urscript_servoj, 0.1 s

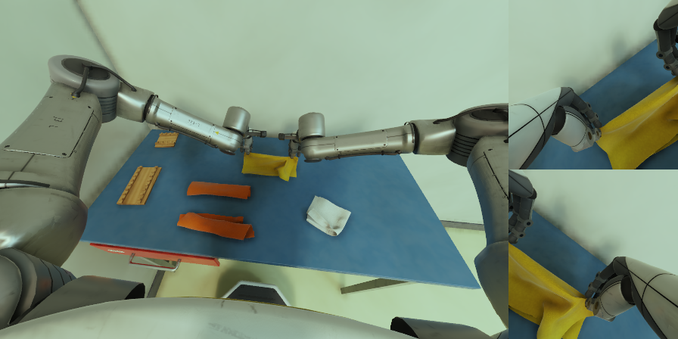R joints 78 47 -95 109 44 -64 95, 667 -103 212, -8 0 -100, 100 0 -8, 0, tips 18 46 132, 25 60 135, 7 60 134, -11 56 131. L joints 87 46 -105 108 47 -58 101, 668 94 213, -10 0 -100, -100 -1 10, 0, tips 18 -46 132, 25 -60 135, 6 -59 134, -11 -56 132. Torso joints 793. Base. Head 6 50. Camera 134 8 739, 63 7 -77, 11 -99 0
servoj([1.3697, 0.8282, -1.6606, 1.9072, 0.7721, -1.1219, 1.6506]) # right
rq_move(255) # right
set_thumb([0.018, 0.046, 0.132]) # right
set_index([0.025, 0.060, 0.135]) # right
set_middle([0.007, 0.060, 0.134]) # right
set_ring([-0.011, 0.056, 0.131]) # right
servoj([1.5149, 0.7992, -1.8388, 1.8935, 0.8233, -1.0181, 1.7595]) # left
rq_move(255) # left
set_thumb([0.018, -0.046, 0.132]) # left
set_index([0.025, -0.060, 0.135]) # left
set_middle([0.006, -0.059, 0.134]) # left
set_ring([-0.011, -0.056, 0.132]) # left
set_torso([0.793])
set_base([0.000, 0.000, 0.0000])
set_head([0.1055, 0.8737])

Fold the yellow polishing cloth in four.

servoj([1.3611, 0.8013, -1.6593, 1.8439, 0.7895, -1.1003, 1.6254]) # right
rq_move(254) # right
set_thumb([0.018, 0.053, 0.129]) # right
set_index([0.024, 0.053, 0.132]) # right
set_middle([0.006, 0.058, 0.133]) # right
set_ring([-0.011, 0.057, 0.131]) # right
servoj([1.4994, 0.7764, -1.8369, 1.8333, 0.8350, -0.9919, 1.7301]) # left
set_thumb([0.018, -0.054, 0.129]) # left
set_index([0.024, -0.054, 0.133]) # left
set_middle([0.006, -0.057, 0.134]) # left
set_head([0.1072, 0.8739])
